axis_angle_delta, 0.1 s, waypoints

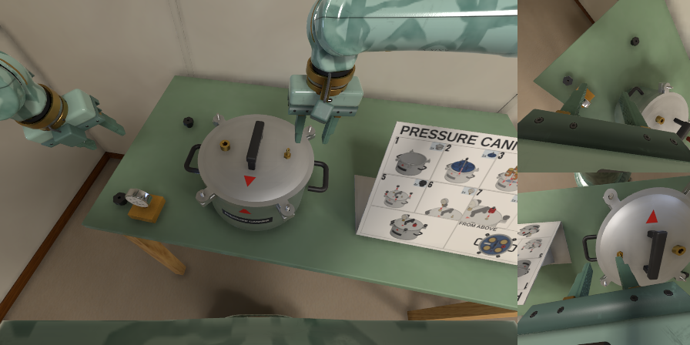R 457 -105 263, -1 0 -100, 4 100 0, 43. L 480 328 235, 40 -10 -91, 36 -90 26, 59. Base. Head 0 56. Camera 131 0 619, 56 0 -83, 0 -100 0

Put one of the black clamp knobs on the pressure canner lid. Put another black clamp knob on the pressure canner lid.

right position: -4.0 -11.9 -0.9; rotation: -0.03 0.02 1.00 8.0; gripper: 4.4
left position: -2.2 3.8 -10.5; rotation: -0.11 0.55 0.83 30.1
base: 0.0 0.0 0.0
head: -0.2 0.8
